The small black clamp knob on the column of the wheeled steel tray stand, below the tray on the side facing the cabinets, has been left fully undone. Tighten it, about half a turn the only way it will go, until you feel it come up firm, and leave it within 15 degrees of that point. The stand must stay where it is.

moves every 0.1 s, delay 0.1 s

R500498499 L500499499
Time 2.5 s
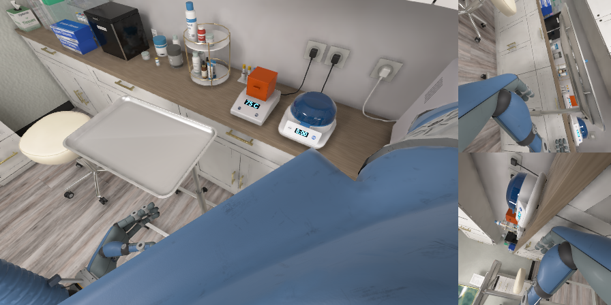C553 R561687349401488505503519598154t526483696i537667699m507668700r478668694e630595338 L425692309592488538531462413154t526517696i537333699m507332700r478331694e364590262 E466553

E510502
E532505
E558509
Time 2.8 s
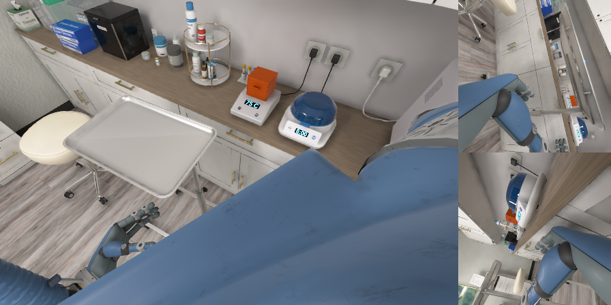C553 R562687348401488506503519598154t526483696i537667699m507668700r478668694e631595337 L425692309592488537531462413154t526517696i537333699m507332700r478331694e364590262 E467553

E571511
E563510
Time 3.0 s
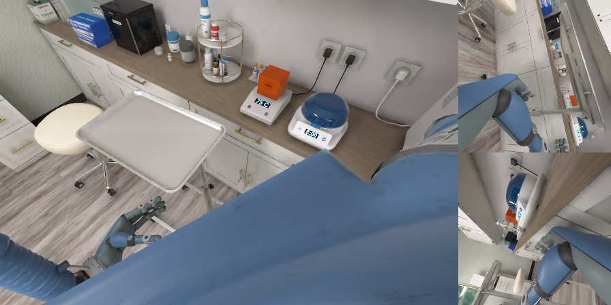C554 R572686343402488514512520597154t526483696i537667699m507668700r478668694e639594326 L432692316595488529523462410154t526517696i537333699m507332700r478331694e367590274 E471554

hold
hold
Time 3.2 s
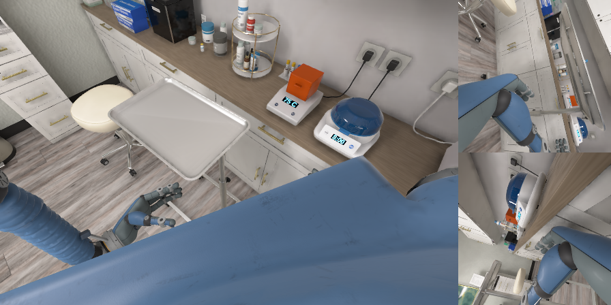C555 R588686331405488529526520594154t526483696i537667699m507668700r478668694e652594304 L446691325598488515509462408154t526517696i537333699m507332700r478331694e375589293 E480555

hold
hold
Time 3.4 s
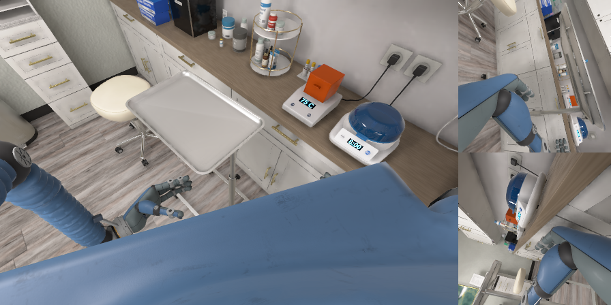C555 R594686325407488535532520593154t526483696i537667699m507668700r478668694e656594294 L452691328599488509504462407154t526517696i537333699m507332700r478331694e379589301 E484556

hold
hold
hold
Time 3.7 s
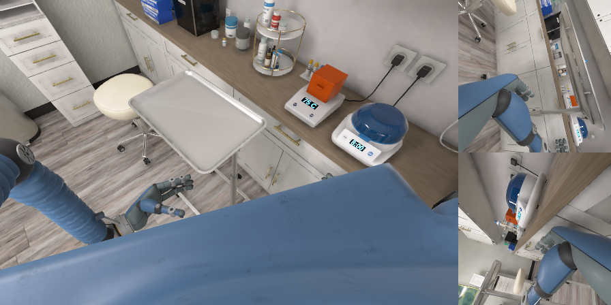C556 R594686324407488535533520592154t526483696i537667699m507668700r478668694e656594293 L452691328599488508503462407154t526517696i537333699m507332700r478331694e380589302 E484556

Ri499500500m500498500
Ri497500500m500477499r500487502
Ri493500499m501436480r500441493
Ri491500499m502415444r502402452
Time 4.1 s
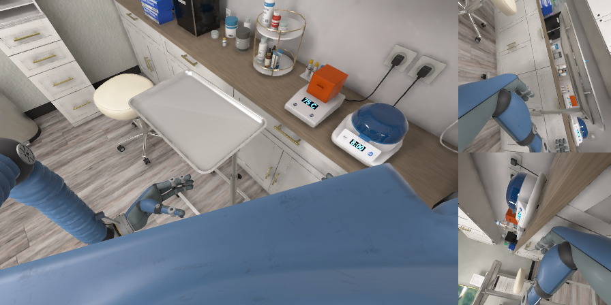C556 R594686324407488535533520592154t526483696i536667698m507661700r478666694e656594293 L452691328599488508503462407154t526517696i537333699m507332700r478331694e380589302 E484556

Rm503432426r503417421
Rm502469444r503460430
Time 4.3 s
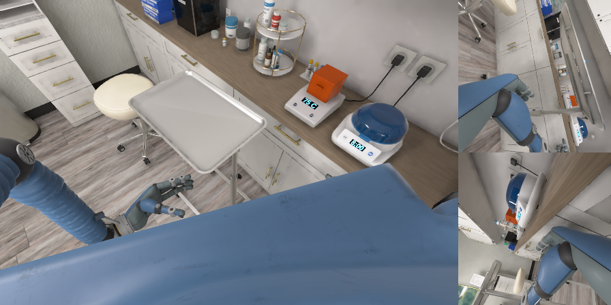C556 R594686324407488535533520593125t526483696i530667698m508601677r478604683e656594293 L452691328599488508503462407154t526517696i537333699m507332700r478331694e380589302 E484556

Rr502494461
Rm501498493r501500486
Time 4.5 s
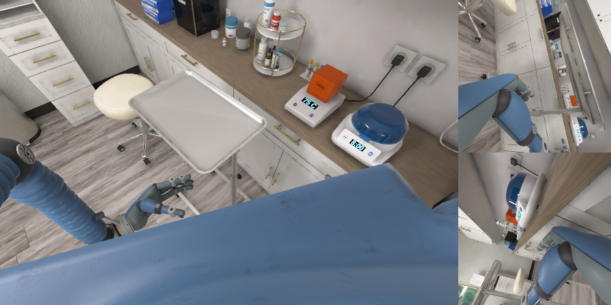C556 R594686324407488535533520592111t526482696i527667697m510572627r481564622e656594293 L452691328599488508503462407154t526517696i537333699m507332700r478331694e380589302 E484556

Rr500500493
Rr500500497
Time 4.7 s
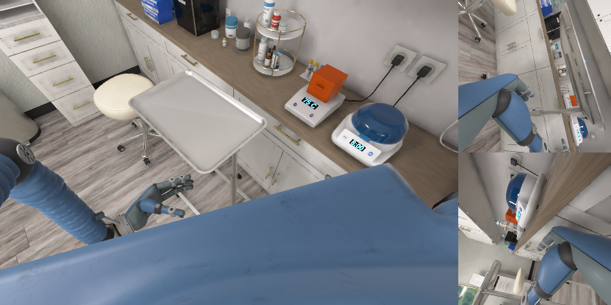C556 R594686324407488535533520592110t526482696i527667697m510570621r482564610e656594293 L452691328599488508503462407154t526517696i537333699m507332700r478331694e380589302 E484556

hold
Rt500502501i499493502
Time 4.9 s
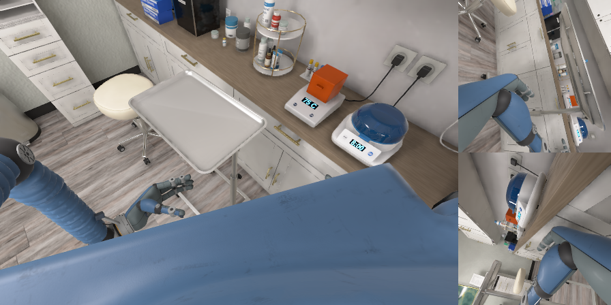C556 R594686324407488535533520592110t526482696i527667697m511570620r482564607e656594293 L452691328599488508503462407154t526517696i537333699m507332700r478331694e380589302 E484556

R495500502503499498500t500510502i499482502
R488502505506499495500t500511502i500482502
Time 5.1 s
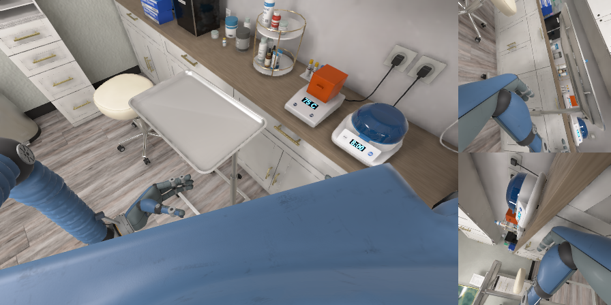C556 R594686324407488535533519592107t527483697i526663699m511570620r482564607e656594293 L452691328599488508503462407154t526517696i537333699m507332700r478331694e380589302 E484556

R479505511511497491500t500511501i500488500
R471507515514496487500t500511500i500489500
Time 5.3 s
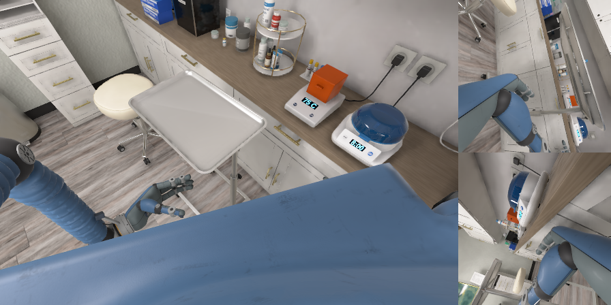C556 R592687325407490534532515593091t527492698i526648700m511570620r482564607e656594293 L452691328599488508503462407154t526517696i537333699m507332700r478331694e380589302 E484556

R467509518517496485500t500510500i500489500
R465510519518495484500t500510500i500488500
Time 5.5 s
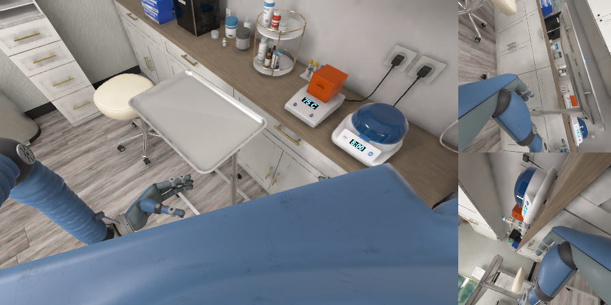C556 R588688328405494531531505595081t527499698i526642700m511570620r482564607e654596295 L452691328599488508503462407154t526517696i537333699m507332700r478331694e380589302 E484556

R465510518518496484500t500510500i500489500
R465509519518496484500t500510500i500488500e486512511
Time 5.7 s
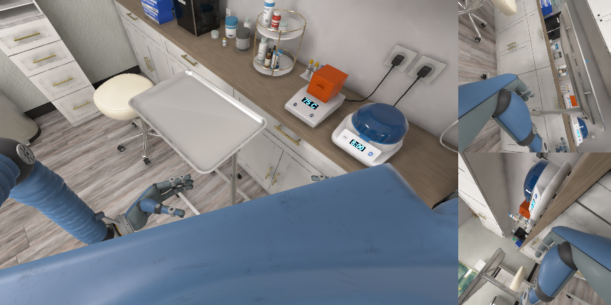C556 R582690330404499528528493596071t527505698i526635700m511570620r482564607e652598297 L452691328599488508503462407154t526517696i537333699m507332700r478331694e380589302 E484556

R464509518518496484500t500510500i500488500e487510510
R464509518518495484500t500509500i500488500
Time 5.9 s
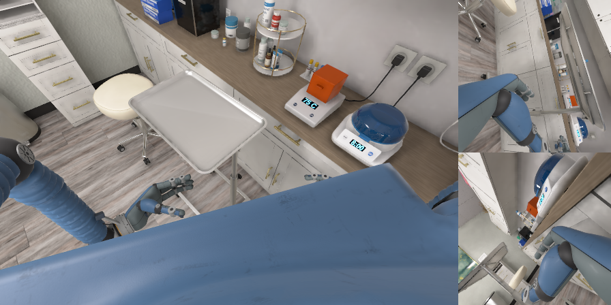C556 R577692334404505526525481595061t527512698i526627700m511570620r482564607e649600298 L452691328599488508503462407154t526517696i537333699m507332700r478331694e380589302 E484556

R464509518518495484500t500509500i501488500
R464509518518495484500t500510500i500495500
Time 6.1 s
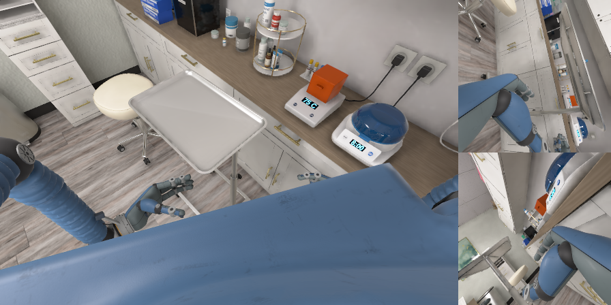C556 R571695337404511525520469593052t527517698i527620700m511569620r482564607e647602300 L452691328599488508503462407154t526517696i537333699m507332700r478331694e380589302 E484556

R464509518518496484500t499510500i500495500
R464509518518496484500t500511500i500497500
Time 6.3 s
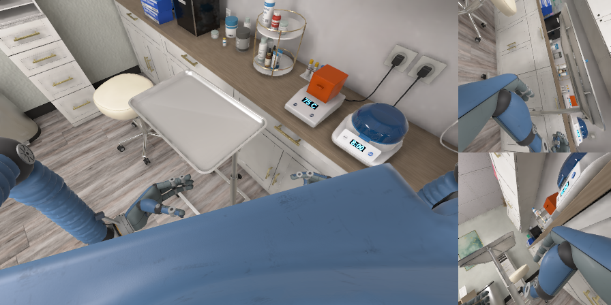C556 R565697339404517523514458590044t527523698i527616700m511569620r482564607e645603302 L452691328599488508503462407154t526517696i537333699m507332700r478331694e380589302 E484556

R464509517518496484500t500512500
R464509518518495484500t500505499i500494499m500501499r500500499e486505513
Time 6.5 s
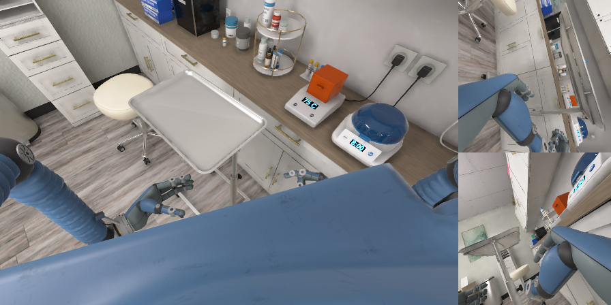C556 R559699342405523523508448585036t526530698i527614700m511569620r482564607e643604304 L453691328599488508503462407154t526517696i537333699m507332700r478331694e380589302 E484556

R464509517518495484500t500503500i500499500m500501500e487504512
R463509517517495484500t500502500
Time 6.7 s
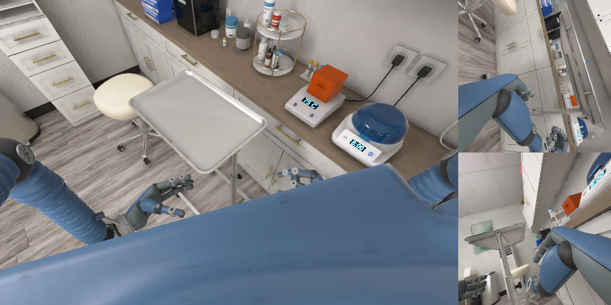C556 R554701345407529523501439579030t526534698i527611700m511570619r482564606e640605307 L453691328599488508503462407154t526517696i537333699m507332700r478331694e380589302 E484556

R463510517517496484500t500503500
R464510517518496484500r500500501
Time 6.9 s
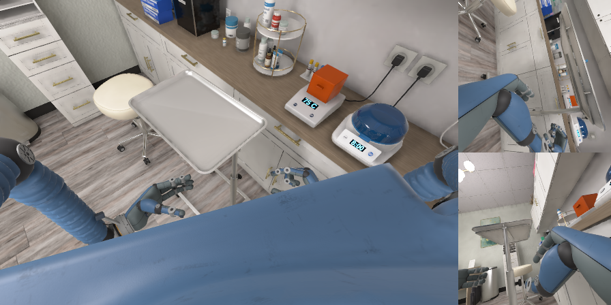C556 R548703348409535524493432573030t526535698i527613700m511570619r482564606e638606309 L453691328599488508503462407154t526517696i537333699m507332700r478331694e380589302 E484556

R463509517518496484500
R463509516518495484500
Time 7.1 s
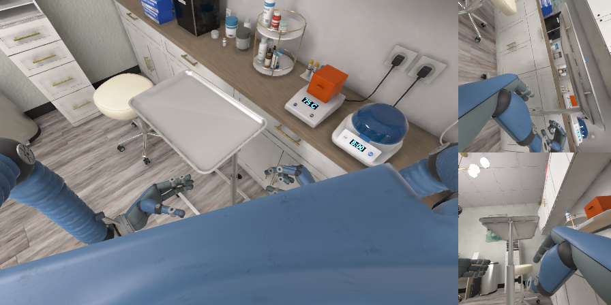C556 R542706351412540525485426566029t526537698i527613700m511570620r482564606e636606311 L453691328599488508503462407154t526517696i537333699m507332700r478331694e380589302 E484556

R464509517518495484500
R463510516518495484500e485502514
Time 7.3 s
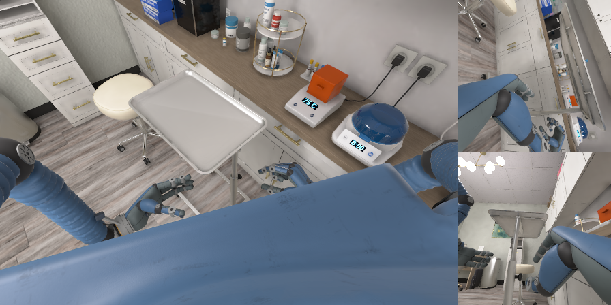C556 R536708354415545528477421557029t526537698i527613700m511570620r482564607e633606313 L453691328599488508503462407154t526517696i537333699m507332700r478331694e380589302 E484556

R467509515516496486500
R471507512514497488500
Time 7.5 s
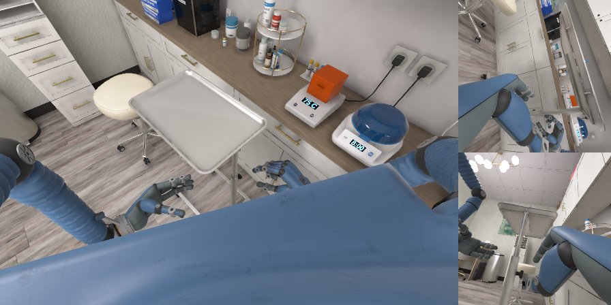C556 R531710357418549530468418548029t526537698i527613700m511570620r482564607e631606316 L453691328599488508503462407154t526517696i537333699m507332700r478331694e380589302 E484556

R480504508509498491500
R489501504
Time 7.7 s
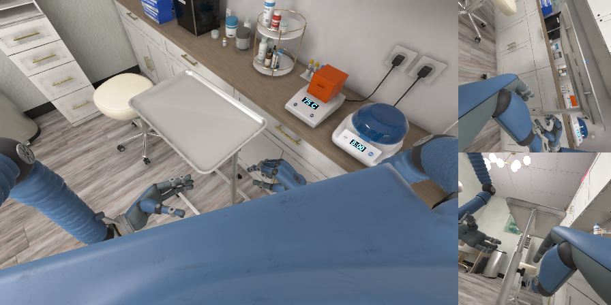C556 R526711359421552533462417541029t526537698i527613700m511570620r482564607e629607317 L453691328599488508503462407154t526517696i537333699m507332700r478331694e380589302 E484556

R497500500502499498500
hold
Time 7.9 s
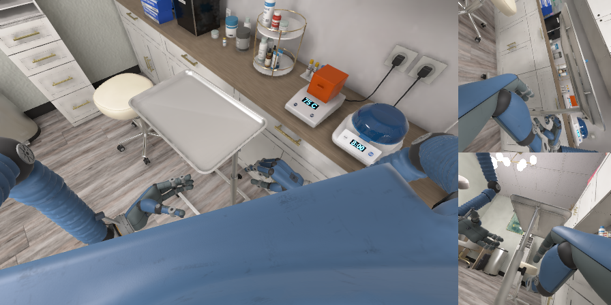C556 R525712360423554533459417539029t526537698i527613700m511570620r482564607e628606319 L453691328599488508503462407154t526517696i537333699m507332700r478331694e380589302 E484556

R500498499
R499498499500500500500
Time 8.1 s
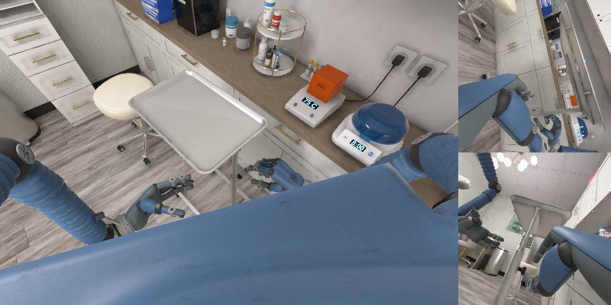C556 R525712360422553533459417538029t526537698i527613700m511570620r482564607e628606319 L453691328599488508503462407154t526517696i537333699m507332700r478331694e380589302 E484556

hold
hold
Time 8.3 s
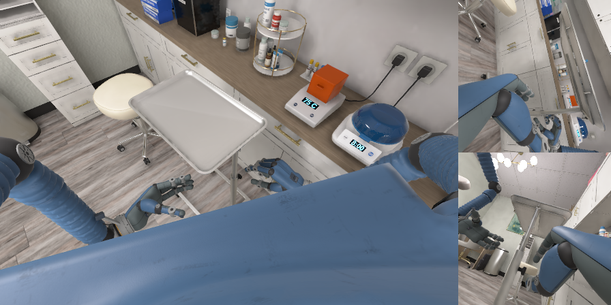C556 R525712360422553533459417538029t526537698i527613700m511570620r482564607e628607319 L453691328599488508503462407154t526517696i537333699m507332700r478331694e380589302 E484556

R495503501502497505500
R490507502505493510500
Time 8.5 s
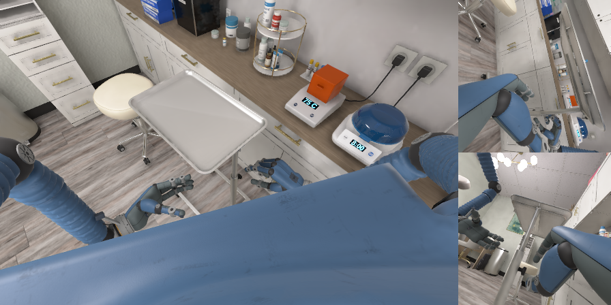C556 R525712360422554533459417538029t526537698i527613700m511570620r482564607e628606319 L453691328599488508503462407154t526517696i537333699m507332700r478331694e380589302 E484556

R485511503506490514500
R481511502506490514500
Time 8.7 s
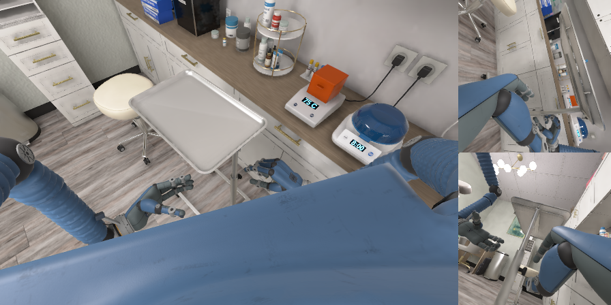C556 R523713361418548531463414534029t526537698i527613700m511570620r482564607e624610319 L453691328599488508503462407154t526517696i537333699m507332700r478331694e380589302 E484556

R480510502505492511500
R480508502504494508500
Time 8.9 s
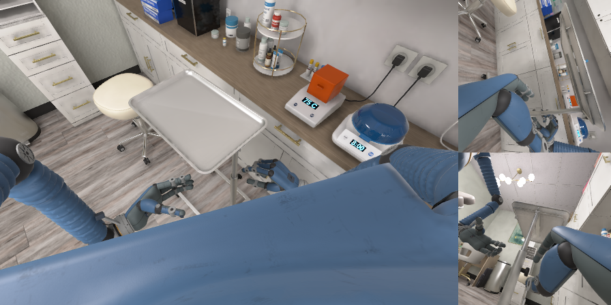C556 R520714361412539527468410529029t526537698i527613700m511570620r482564607e615618318 L453691328599488508503462407154t526517696i537333699m507332700r478331694e380589302 E484556

R482507503503497505500
R484505502502499503500
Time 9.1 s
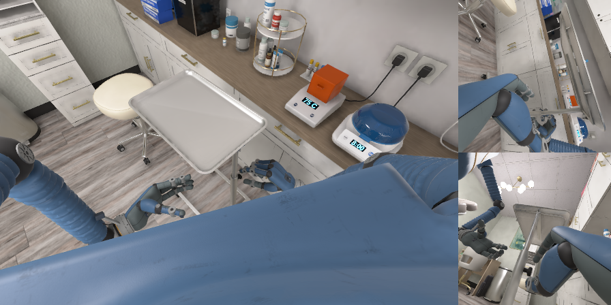C556 R517716361409534525472408526029t526537698i527613700m511570620r482564607e606624316 L453691328599488508503462407154t526517696i537333699m507332700r478331694e380589302 E484556

R487503502
R490502501
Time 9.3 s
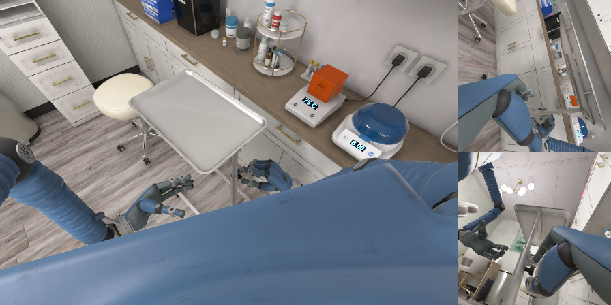C556 R515717362408532524474407524029t526537698i527613700m511570620r482564607e600628314 L453691328599488508503462407154t526517696i537333699m507332700r478331694e381589302 E484556

R494500500500501500500
hold
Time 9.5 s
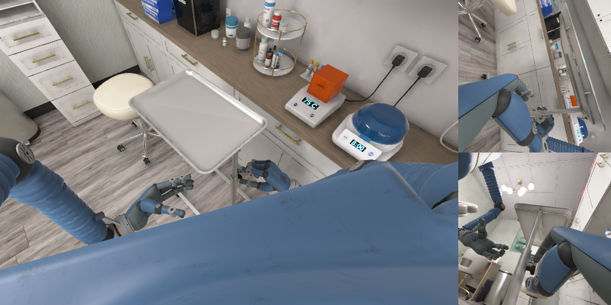C556 R513717362408532524474407524029t526537698i527613700m511570620r482564607e598629313 L453691328599488508503462407154t526517696i537333699m507332700r478331694e381589302 E484556

R499499499500500500500
hold
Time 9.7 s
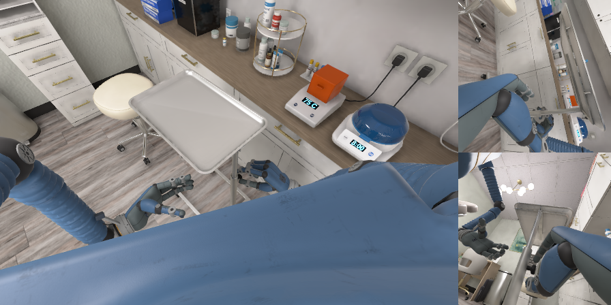C556 R513717362408532525474407525029t526537698i527613700m511570620r482564607e597630313 L453691328599488508503462407154t526517696i537333699m507332700r478331694e381589302 E484556

hold
hold
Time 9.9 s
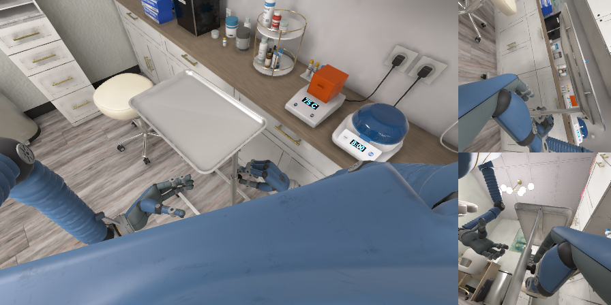C556 R513717362408532524474407525029t526537698i527613700m511570620r482564607e597630313 L453691328599488508503462407154t526517696i537333699m507332700r478331694e381589302 E484556

Rt500508500i501491500
Rt500512500i501488500
Rt500512500i501487500
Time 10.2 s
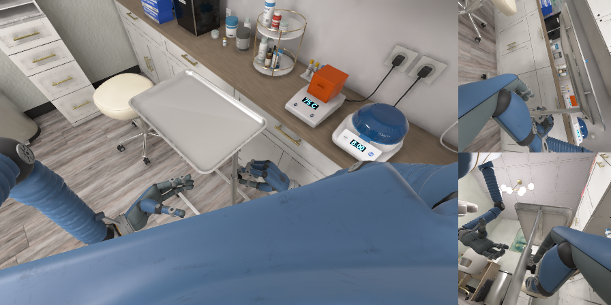C556 R513718362408532524474407525027t526538698i528611700m511570620r482564607e597630313 L453691328599488508503462407154t526517696i537333699m507332700r478331694e381589302 E484556

Rt500511500i501488500
Rt500509500i501494500
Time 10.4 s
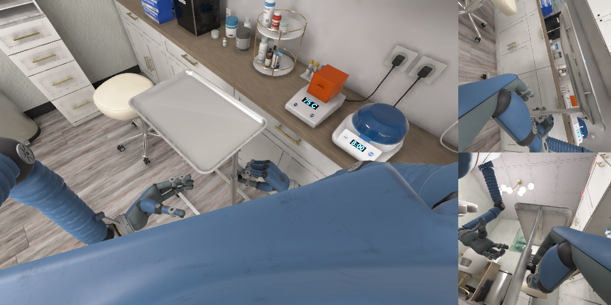C556 R513718362408532524474407525013t527547698i528602700m511570620r482564607e597630313 L453691328599488508503462407154t526517696i537333699m507332700r478331694e381589302 E484556

Rt500503499i501495499r500500499
Rt501513495i502485494m500500496r500501496
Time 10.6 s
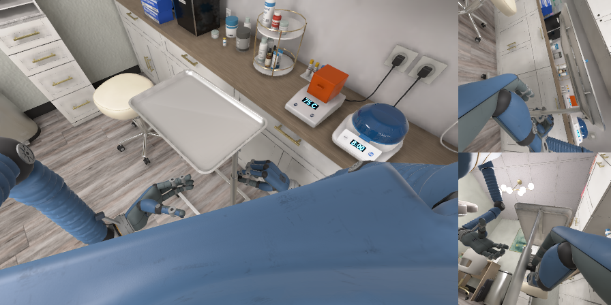C556 R513717362408532524474407525009t527550699i529599701m511570620r482564607e597630313 L453691328599488508503462407154t526517696i537333699m507332700r478331694e381589302 E484556

Rt502522492i504475491m500499495r500500495
R499497500498500497500t502524492i504475491m500499495r500500495
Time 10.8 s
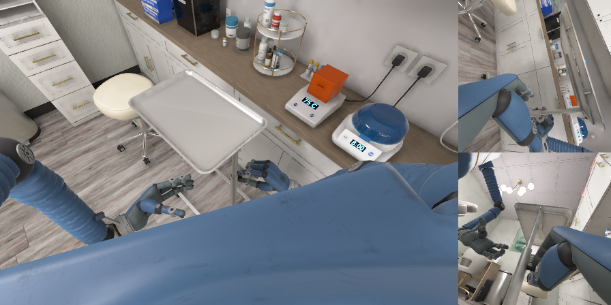C556 R513717362408532524474407525008t527550698i529598700m511571619r482565606e597630313 L453691328599488508503462407154t526517696i537333699m507332700r478331694e381589302 E484556

R500496501494500493500t503526491i505473490m500500495r500500495
R500494502490500489500t503527491m500500495r500500495e540466525
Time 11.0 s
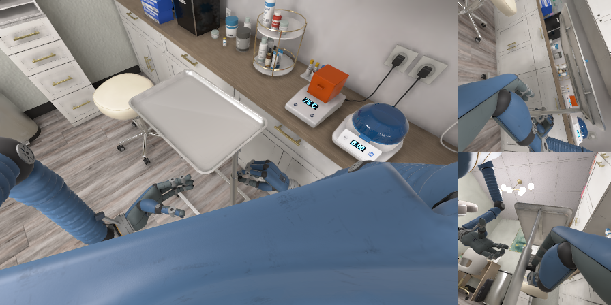C556 R513717362409532524474407525007t527551697i529597700m511570615r482565602e597629313 L453691328599488508503462407154t526517696i537333699m507332700r478331694e381589302 E484556

R499493503487500486500m500500495r500501495e546456528
R499493503484499483500m500500495r500501496e546450528
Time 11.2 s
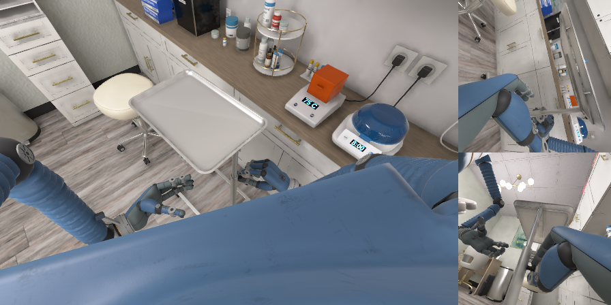C556 R513717363410538523469409529007t527550697i530596699m511570612r482565599e603624317 L453691328599488508503462407154t526517696i537333699m507332700r478331694e381589302 E484556

R498493503483499481500m500500495r500501496
R498492503482499481500m500500495r500501496
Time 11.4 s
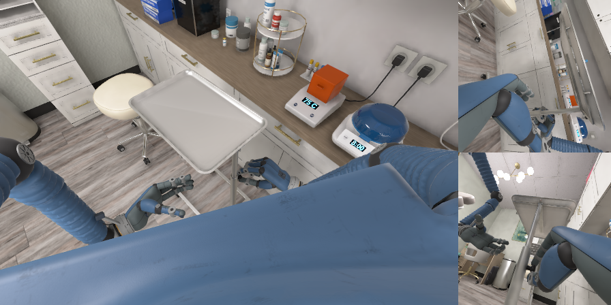C556 R512717363414547520462415537007t527550698i530596699m511570609r482566596e611617321 L453691328599488508503462407154t526517696i537333699m507332700r478331694e380589302 E484556

R497493503482499481500m500500495r500501496
R497493504481499481500
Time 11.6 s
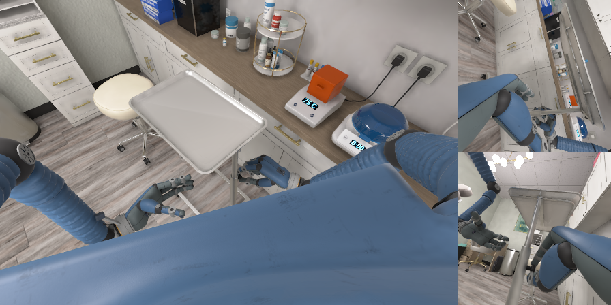C556 R512717363420558515454424545007t527550698i530596699m511570606r482566593e618608325 L453691328599488508503462407154t526517696i537333699m507332700r478331694e380589302 E484556

R497493504481499480500t503529490i503475491m500502497r500502498
R496493504481499480500
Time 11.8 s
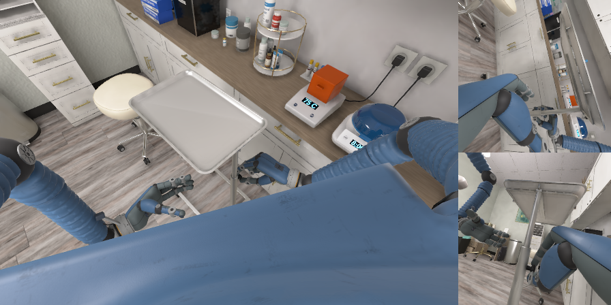C556 R512717363426567509446434552007t527550698i530596699m511570603r482567591e622600329 L453691328599488508503462407154t526517696i537333699m507332700r478331694e380589301 E484556

R496494504482499480500e508459520
R496494504482499480500e503462520
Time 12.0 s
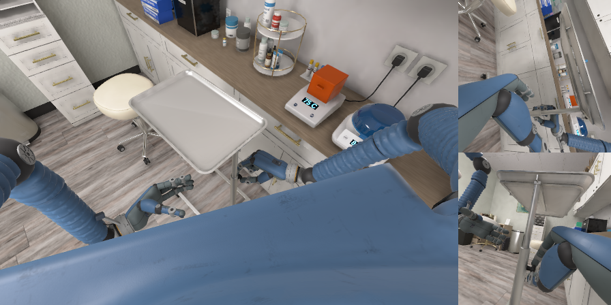C556 R512717363434575501440446559008t526549698i529595699m511572601r482568590e625593332 L453691328599488508503462407154t526517696i537333699m507332700r478331694e380589301 E484556

R496495505482499480500e497465521
R496495505481499480500e490465524
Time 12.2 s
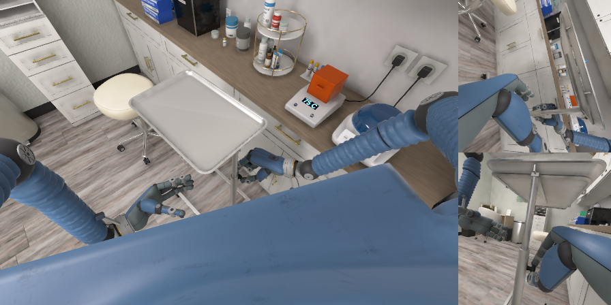C556 R512717363442581493434459563008t526549698i529595699m511572601r482569590e627587335 L453691328599488508503462407154t526517696i537333699m507332700r478331694e381589301 E484556

R496495504481499480500e481466528
R495496503482499480500e470464533
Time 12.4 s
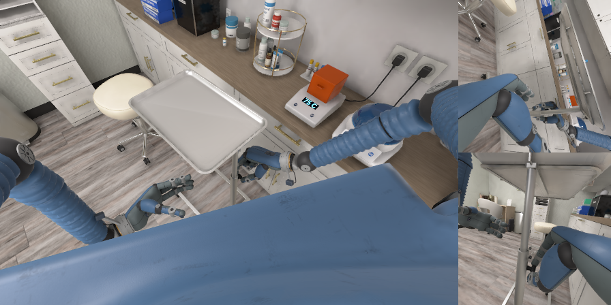C556 R511716364451586484430473566008t526549698i529595699m511572601r482569590e626581338 L453691328599488508503462407154t526517696i537333699m507332700r478331694e380589301 E484556

R496496502486500484500
hold
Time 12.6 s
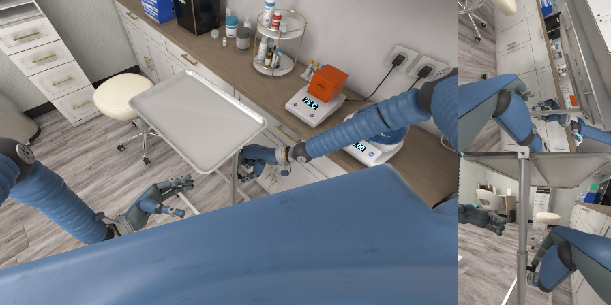C556 R511716364460588474428488568008t526549698i529596699m511572601r482569590e623576342 L453691328599488508503462407154t526517696i537333699m507332700r478331694e380589301 E484556

hold
hold
